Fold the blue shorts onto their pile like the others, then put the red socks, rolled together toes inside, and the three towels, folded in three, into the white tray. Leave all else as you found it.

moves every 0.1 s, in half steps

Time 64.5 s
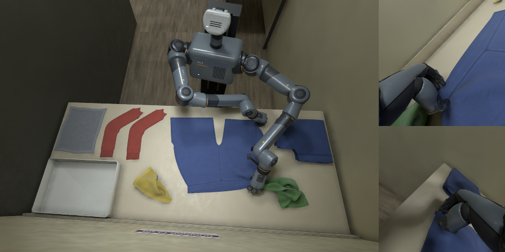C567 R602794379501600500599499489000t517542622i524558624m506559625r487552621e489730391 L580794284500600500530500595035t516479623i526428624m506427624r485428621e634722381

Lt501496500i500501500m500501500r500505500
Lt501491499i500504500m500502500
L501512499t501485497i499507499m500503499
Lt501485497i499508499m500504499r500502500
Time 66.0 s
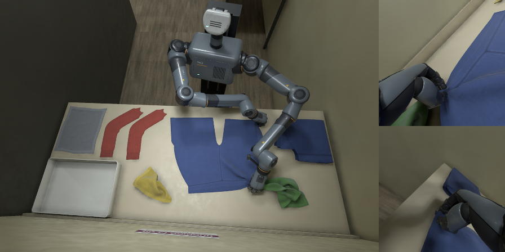C567 R602794379501600500599499489000t517542622i524558624m506559625r487552621e489730391 L580794283499600500530500595006t518461622i525439624m506437624r486440621e633723381

L503514500m500500501r500501500
L503514500t499505501
L503514500t500495499i500505499m500503499r500505500
L503512500t501487496i499509497m500505498
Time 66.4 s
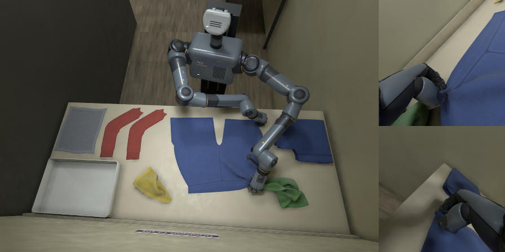C567 R602794379501600500599499489000t517542622i524558624m506559625r487552621e489730391 L580794283500600500530500595009t518463622i525439625m506437625r486440621e633723381

Lt501485495i499510497m500505498
Lt503478490i499514495m500507497r500502500
hold
Lt503474486i499517492m500507497
L503512497t504472485i498519492m500508497r500502499
Lt504472485
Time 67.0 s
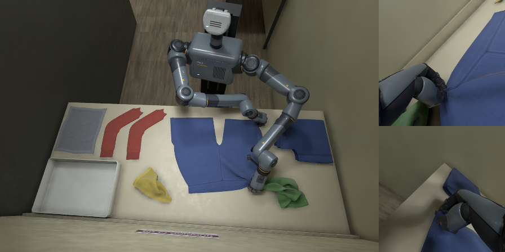C567 R602794379501600500599499489000t517542622i524558624m506559625r487552621e489730391 L580794283500600500530500595000t518458621i525442624m506442623r487444621e633723381

hold
Lt504471485m500508497
Li498520491r500501500
Lm500509496
Lt504471484i498521491r500502500
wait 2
R500492500e501484499 L503498500
R499478499e500474497 L501486499
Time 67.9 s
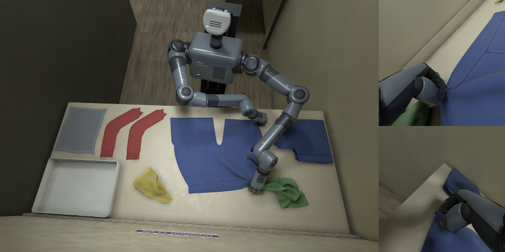C567 R602794379501600500599499489000t517542622i524558625m506559625r487552621e489729391 L580794283499600500530500595000t518457621i525441625m506442624r487446621e633723381

R487462498503500497500e482476495 L493472498499500496500
R475450499507500493500 L482460500496500493500
R460450501507498493500 L472462501496502493500
R452458500507498493500 L467472500496502493500
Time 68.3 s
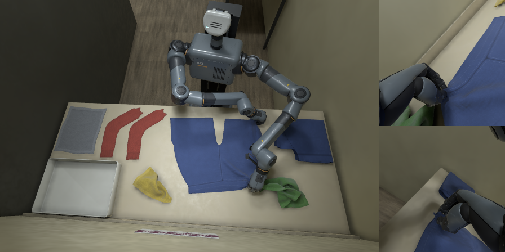C567 R598786379504600503599496489000t517542622i524558625m506559625r487552621e482725390 L578788282503600499530500595000t517457621i525442624m506442624r487447621e633721381

R448466499507500493500 L465478500497502494500
R448466499507500493500 L465478500496500496500
R450464502507498493500 L466476498496500496500
R452460500507498493500e446490506 L467474500496502493500
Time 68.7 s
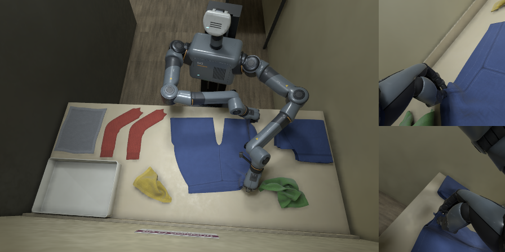C567 R586777379510599509599491490000t517542622i524558625m506559625r487552621e468724391 L570782282507600496531502595000t517457621i525442624m506442624r487447621e630721378

R453458499507500493500 L467472500496502493500
R453460499507500493500 L467472500496502493500
R453460499507500493500 L467474500496502493500
R452458500507500493500 L467472500496502493500
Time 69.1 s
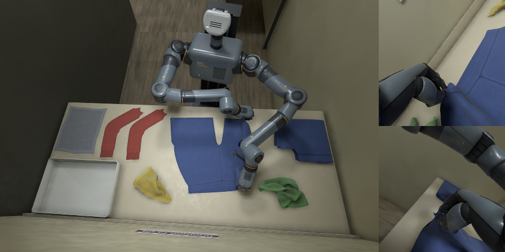C567 R577769379515598513598486489000t517542622i524558625m506559625r487552621e456723393 L564777282512599493533503594000t517457621i525442624m506442624r487447621e627719376

R452460500507500493500 L467472500496502493500
R452460500507498493500 L467472500495502494500
R450460499509498495500 L467472500495500494500
R453460499509500492500 L467474500496500493500e475486485
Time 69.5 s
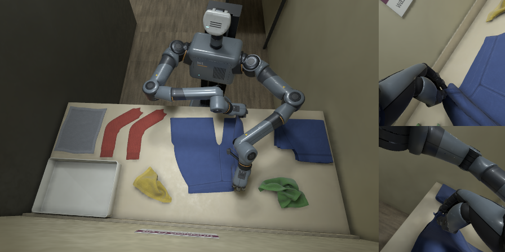C567 R565758379521596519597481488000t517542622i524558625m506559625r487552621e445724397 L556770282518598489534505594000t517457621i525442624m506442624r487447621e623719373

R452464500509500492500e455500522 L467474500496502493500
R449466500507500493500e458500525 L465476500496502493500
R448466499507500493500 L465478500496502493500
R446468500506500492500 L462478499496502493500
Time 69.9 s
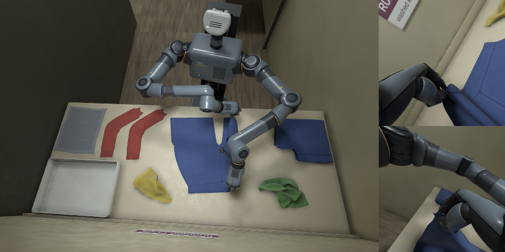C567 R554750380527593524596475487000t517542621i524558625m506559625r487552621e436725403 L549764282523596486535506593000t517457621i525442624m506442624r487447621e617716370

R443472500506500492500 L463482501495502491500
R443476500506502492500m500487494 L462482499495502491500
R442486501505502493500 L459490499495502491500
R439496501503500492500 L459494499495502491500
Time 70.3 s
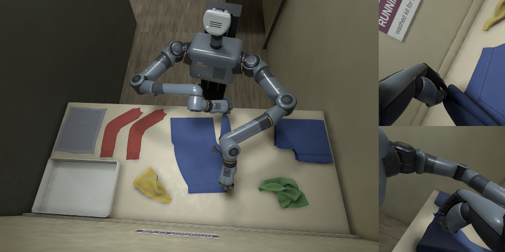C567 R544746380533590527594470485000t517542621i524558625m506559625r487552621e427729411 L542761282528594482537506593000t517457621i525442624m506442624r487447621e610716367

R439508501503500492500e459518545 L459504499495502491500
R441516500502500493500 L459510499493502493500
R443520500499500493500 L460514501493502493500
R445526501499500493500 L462516499495502491500
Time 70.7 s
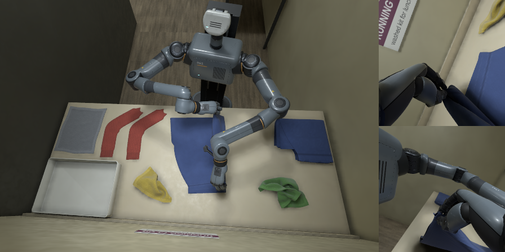C567 R530748380539588528592464484000t517542621i524558625m506559625r487552621e418734422 L533762282534592478538508592000t517457621i525442624m506442624r487447621e603717364

R445530501499500493500i498478490 L462518499496502493500
R446532500499500493500 L463520501496502493500
R446536500499502493500 L466524501496502493500
R450536502500502494500e481514544 L467524500495502494500e464506490
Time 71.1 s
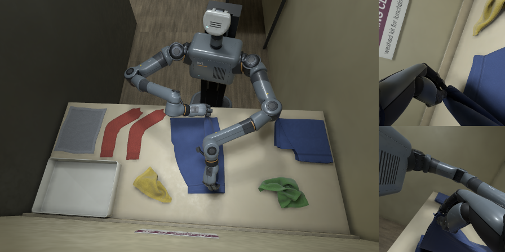C567 R517755381545586526589458484000t517542621i524558625m506559625r487552621e413739433 L524767282539588474540509591000t517457621i525442625m506442624r487447621e595720362

R452538500500500494500e482512543 L467524500495502494500
R452538500497500494500e487512539 L466524498495502494500
R452538500497500494500 L467528500496500493500
R452538500497500494500r500499500 L467526500496500493500
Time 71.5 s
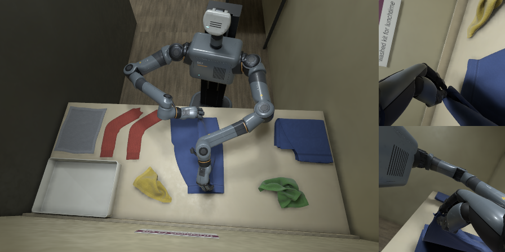C567 R508763381548584525587454484000t517542621i525558625m506559625r487552621e410742442 L518772281543586471542510590000t517457621i525442625m506442624r487447621e586722361

R450538502497500494500 L467524500496502493500
R453538502497500494500 L467524500495502494500
R452538500496500493500 L467526500495502494500
R452540500495500494500 L467526500496502493500
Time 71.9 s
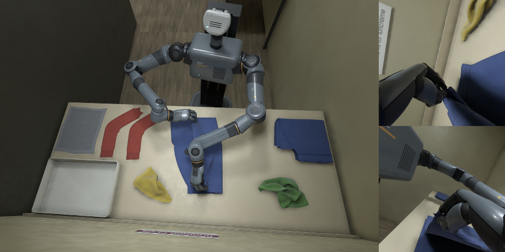C567 R497771381553582523585450485000t517542621i525558625m506559625r487552621e409746449 L511777281547582468543510590000t517457621i525442625m506442624r487447621e578726361

R452540500495500494500e496504525 L467526500496502493500
R452540500496500496500e497506524 L467526500495502494500
R452540500496500496500e499512523 L467526500495502494500
R455538500495500494500e500512518 L469524501496502493500
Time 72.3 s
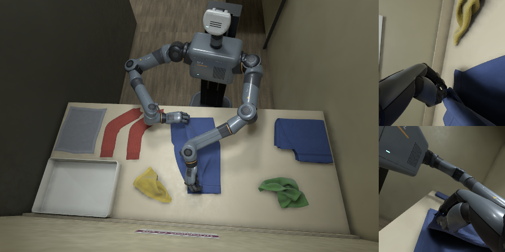C567 R485781381557580519582445487000t517542621i525558625m506559625r487552621e408748455 L503784281551578465544511589000t517457621i525442625m506442624r487447621e568730362

R463530501497500494500 L476520500496502493500
R474522501497500497500 L483512499
R487512501 L492506500
hold
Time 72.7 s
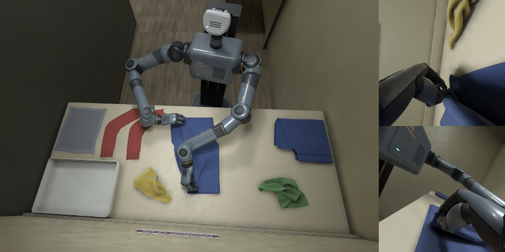C567 R479786382559579517581442488000t517542621i525558625m506559625r487552621e409750457 L499787281554576463545511588000t517457621i525442625m506442624r487447621e562732364

hold
L500500500
hold
hold
R499502501 L500500500
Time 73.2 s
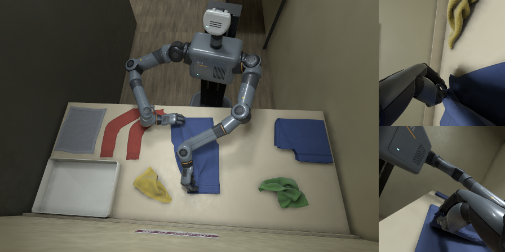C567 R479786382559579517581442488000t517542621i525558625m506559625r487552621e409750457 L499787281553576463546511588000t517457621i525442625m506442624r487447621e562732364

R497504500 L499502499
R496506501 L496504498
R496508501 L494506497
R493508501 L494506497
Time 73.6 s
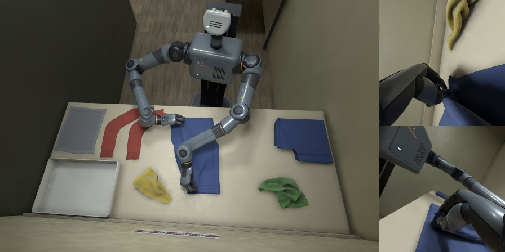C567 R478788382559579517581442488000t517542621i525558625m506559625r487552621e409750457 L498788281553576463546511588000t517457621i525442625m506442624r487447621e561733364

R493508501 L496506498
R496506501 L499504499
R497504500 L499504499
L499502499
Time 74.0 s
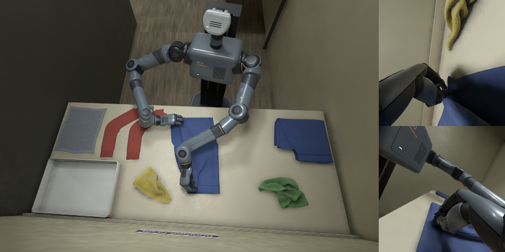C567 R477789382559579517581442488000t517542621i525558625m506559625r487552621e409751457 L497789280553576463546511588000t517457621i525442625m506442624r487447621e560734365

hold
R501500501
hold
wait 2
Rt504525487i498481492m500489495r500501500 Lt504475487i499518492m500507497r500499500
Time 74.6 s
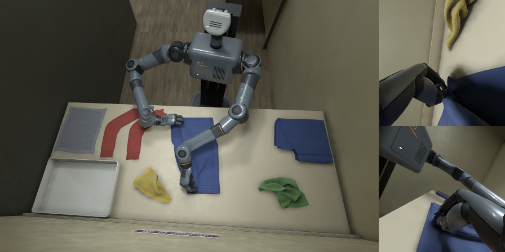C567 R477789382559579517581442488000t517542621i525558625m506559625r487552621e409751457 L497789280553576463546511588000t517457621i525442625m506442624r487447621e560734365

Rt501508496i500494497m500499498r499509500 Lt501493496i500505497m500498499r499491501
Rt500486501i501509499m500510499r498517501 Lt500515502i501491500m500488501r499487500
Rt499478502i501514500m500513499r498519500 Lt499523502i501486500m500485501r499484500
Rt499476502i501516500m500513500r499512499 Lt499525503i501484501m500487501r499488500
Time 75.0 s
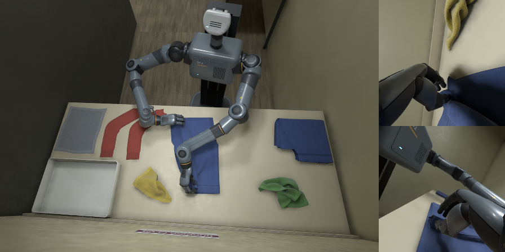C567 R477789382559579517581442488025t517527623i525569624m506569624r485570622e409751457 L497789280553576463546511588025t517472623i526431624m506430625r486432621e560734365

R500500500t499487501i501508500m500506500 Lt499514501i501492500m500495500
Rt500496500i500502500 Lt500504500i500498500
Rt500501500r500501500
Lt500499500
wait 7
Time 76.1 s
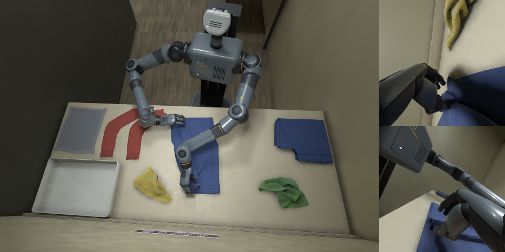C567 R477789382559579517581442488036t517521623i526573624m506573624r485573621e409751457 L497789280553576463546511588036t517480624i526427624m506427624r485427621e560734365

R493486501t500499500 L496486501r500499500
R483470502t500498500i500502500m500502500r500502500 L493470501t500502500i500499500m500498500r500498500
R474454504 L491452502
R470444506500502500500t500497500i500503500m500503500r500503500 L493442501t500503500i500497500m500497500r500497500e503466497
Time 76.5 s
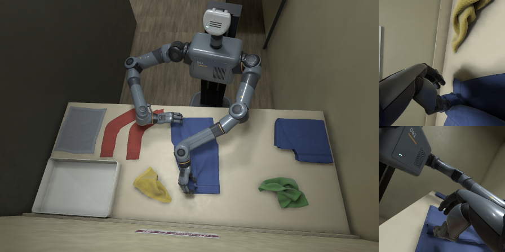C567 R473782382559579517581442488039t517519623i526575624m506575624r485575621e408748459 L496782281553576463546511588039t517481624i526426625m506425625r485425621e559732365

R471450504498508507500 L500446503505502509500
R477460504498512515500t500497500i500503500m500503500r500503500e490468531 L510454505510504518500t500502500i500497500m500498500r500497500
R483466502498514518500 L523462511514506522500t500502500m500498500
R486470499496516520500t500497500i500503500m500502500r500503500 L533464519514506525500t500503500i500498500m500498500r500498500
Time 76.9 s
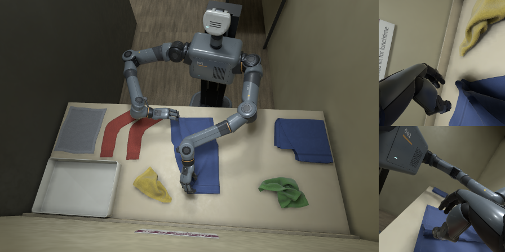C567 R468773383551585510585451481045t516516623i526578624m506578624r485578621e406740465 L498772283542585468547510587044t516483624i526423625m506422625r485422621e568725362

R486474496496518520500m500502500 L544468525516506526500t500503500i500498500m500498500r500498500
R486478496496518520500t500497500i500502500m500502500r500502500 L552472531517506525500i500498500m500498500r500498500
R487480498496516520500i500502500m500502500r500502500 L559476536514506522500t500502500i500497500m500498500r500497500
R490482495496514517500t500497500i500502500m500502500r500503500 L562480536513504521500t500502500m500498500e601486514
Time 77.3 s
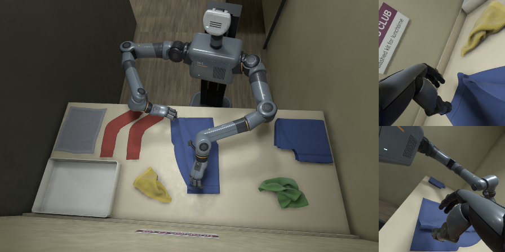C567 R464768382539592502588464471051t516513623i527580624m506580624r484580621e405728470 L509767290524594475550510586050t516486624i527420625m506420625r484420621e590722361

R492486494496512514500i500502500m500502500 L565484536513504521500t500503500i500498500m500498500r500498500e597486521
R493490493496512514500i500502500m500502500r500502500 L563488537513504518500i500498500m500498500r500498500
R495494494496512514500t500499500 L563492537512504516500m500498500
R496494493496512514500t500498500i500502500m500502500r500502500 L566494537511504515500t500502500i500498500m500498500r500498500
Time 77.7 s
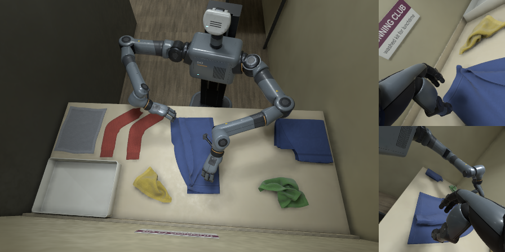C567 R462766380528596496589472463055t516511623i527582624m506582624r484583621e405720473 L523764297511598483552509585054t516489624i527418625m506418625r484418621e610720366

R497494494498510513500 L568494536511504515500m500498500
R499494493498508510500t501498500i500502500m500502500r500502500 L566496535511502515500t500502500i500498500m500498500r500498500
R498496491498510510500 L565498536509502513500
R499498493497510511500 L562498536508502512500t501502500m500499500
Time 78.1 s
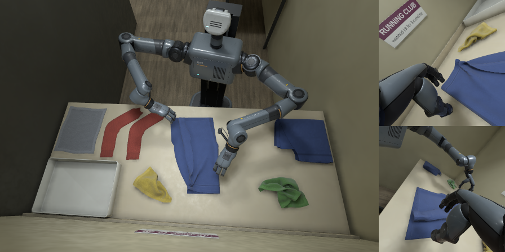C567 R461765378520598493588479457059t517509623i527584624m506584624r484585621e406716474 L537763305500599489553509585058t516490624i527416625m506416625r484416621e627718376

R500500494497506508500 L552498528508502509500i500499500m500499500
R500500497500504506500 L537500520505502506500
L518500508
L504500502
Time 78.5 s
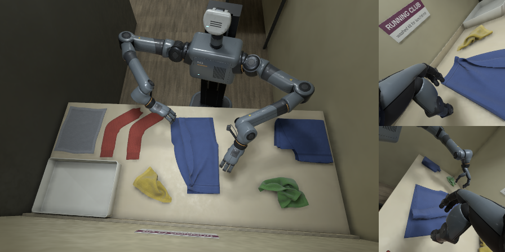C567 R461765378516598492587482455059t517509623i527584624m506584624r484585621e406714474 L543763309496600492553509584060t517492624i527415625m506415624r484416621e635715384

hold
L500500500
R500498497t500499500i500501500m500501500r500501500
R508500485500502503500
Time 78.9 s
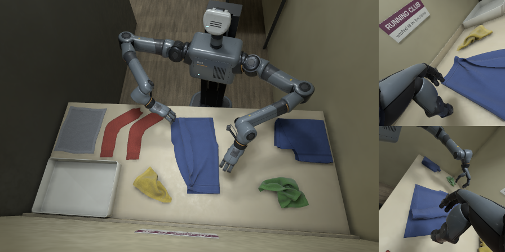C567 R461765377516598492587482454060t517509623i527585624m506585624r484585621e406715474 L543763309496600492553509584060t517492624i527415625m506415624r484416621e635715383

R516500470501502504500t500498500i500502500m500502500r500502500
R524500449503502506500t500498500i500502500m500502500r500502500
R530500435504504507500
R536502430504504507500t500497500i500502500m500503500r500502500
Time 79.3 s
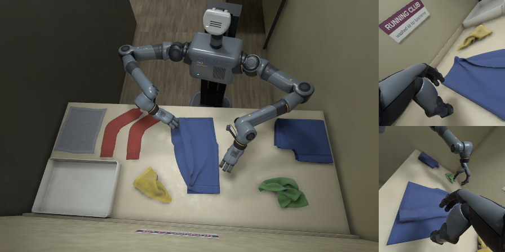C567 R467766365511599495587488452063t517507623i527587625m506587624r484587621e405726461 L543763309496600492553509584060t517492624i527415625m506415624r484416621e635715383

R538502428502504509500m500502500
R536502430504504510500t500497500i500503500m500503500r500503500
R536502430504504510500i500502500m500501500r500501500
R535504431504504510500t500497500i500503500m500503500r500503500
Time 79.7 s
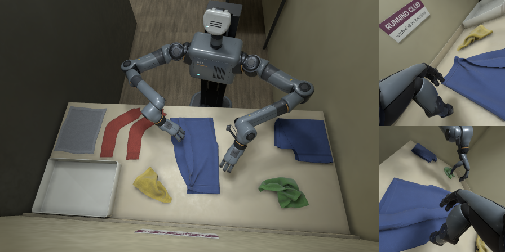C567 R474766350504600498586496449069t517504623i527589625m506590624r484589621e409734441 L543763309496600492553509584060t517492624i527415625m506415624r484416621e635715383

R533506430504506510500t500498500i500501500m500501500r500501500
R533508430504506510500t500496500i500504500m500504500r500504500
R535510431504504510500t500499500i500501500m500501500r500502500
R535510428504506510500t500496500i500504500m500505500r500505500
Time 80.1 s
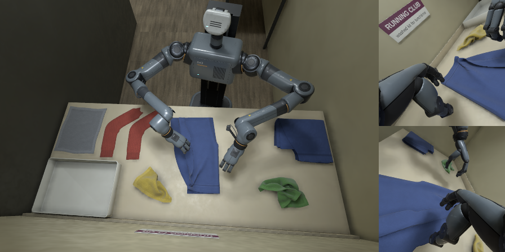C567 R481768334496600503584505446075t517501623i528592625m506592624r483593621e418736423 L543763309496600492553509584060t517492624i527415625m506415624r484416621e635715383

R535512428505506512500t500498500i500501500m500502500r500501500
R533514430507506510500t500495500i500505500m500505500r500505500
R532518431504506510500t500499500i500502500m500501500r500501500
R529530436501504507500t500496500i500504500m500504500r500504500
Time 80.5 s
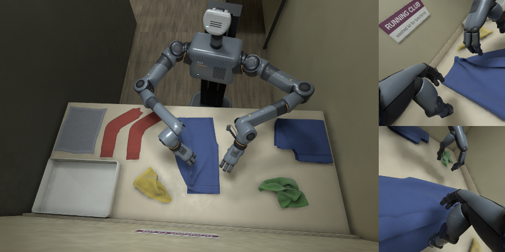C567 R488771321489599508581513443083t517497623i528596625m506596624r483597621e432734407 L543763309496600492553509584060t517492624i527415625m506415624r484416621e635715383

R524544446t500498500i500501500m500502500r500502500
R519556453t500497500i500503500m500503500r500503500e545510473
R516562461
R511554471
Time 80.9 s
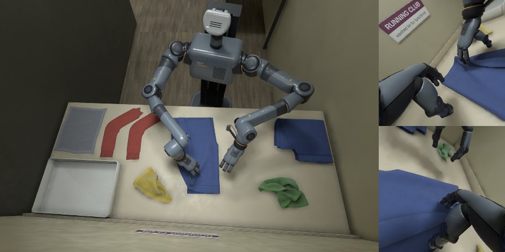C567 R493784309487599508581515443089t516494623i528600625m506599624r483599621e443736400 L543763309496600492553509584060t517492624i527415625m506415624r484416621e635715383

R508540479499500499500
R503520489
hold
hold
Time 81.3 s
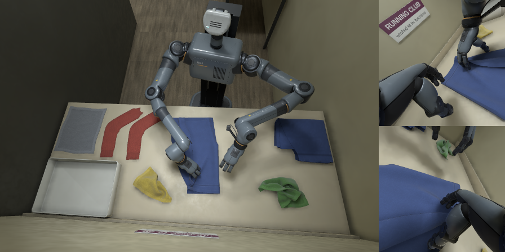C567 R493788307488599508581514443090t516494623i528600625m506600624r483599621e447738399 L543763309496600492553509584060t517492624i527415625m506415624r484416621e635715383

hold
hold
R500502500
R500504500
R500506500
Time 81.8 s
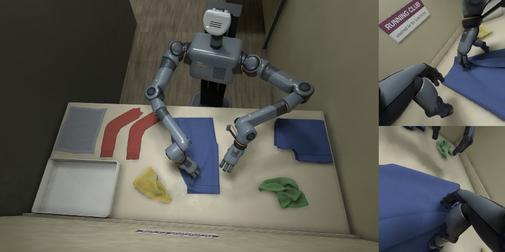C567 R493788307488599508581514443090t516494623i528600625m506600624r483599621e447738399 L543763309496600492553509584060t517492624i527415625m506415624r484416621e635715383

R500506500
R500506500
R500506500
R500506500
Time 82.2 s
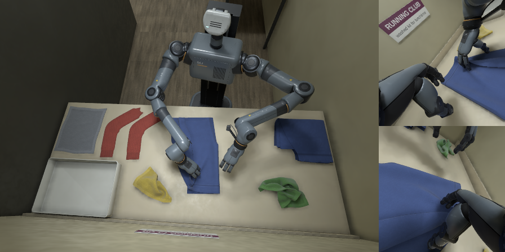C567 R493789307488599508581514443090t516494623i528600625m506600624r483599621e447739399 L543763309496600492553509584060t517492624i527415625m506415624r484416621e635715383

R499506501
R499506501
R500508500
R501508501
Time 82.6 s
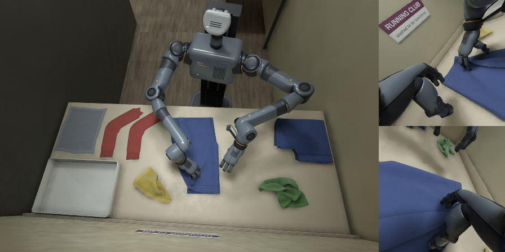C567 R493791307488599508581514443090t516494623i528600625m506600624r483599621e447740399 L543763309496600492553509584060t517492624i527415625m506415624r484416621e635715383

R501506501
R500506500
R500508500
R500498500
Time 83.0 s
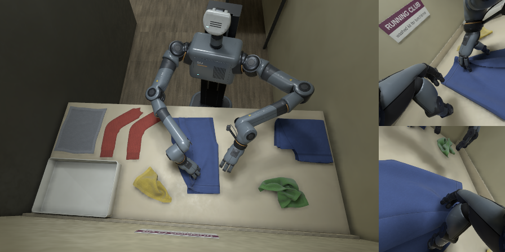C567 R493792307488599507581514443089t516494623i528600625m506599624r483599621e447740399 L543763309496600492553509584060t517492624i527415625m506415624r484416621e635715383

hold
R500500500
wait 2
Rm500501500
R499500501m500501501
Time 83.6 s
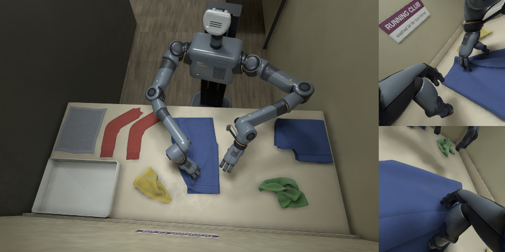C567 R493792307488599507581514443090t516494623i528600625m506600624r483599621e447740399 L543763309496600492553509584060t517492624i527415625m506415624r484416621e635715383

R493498504
R486498505
R477498507501500499500
R468496510
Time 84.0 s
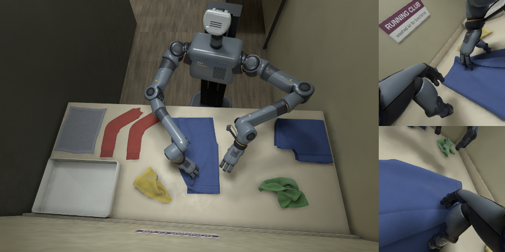C567 R491791308488599508581514443090t516494623i528600625m506601625r483600621e445740400 L543763309496600492553509584060t517492624i527415625m506415624r484416621e635715383

R464496508
R464498508
R466500510m500499499
R466500510
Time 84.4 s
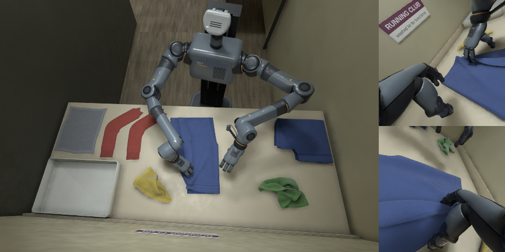C567 R483791310489599508581514443090t516494623i528600625m506600625r483600621e440741403 L543763309496600492553509584060t517492624i527415625m506415624r484416621e635715383

R464500511
R465500512
R469500520
R476498524
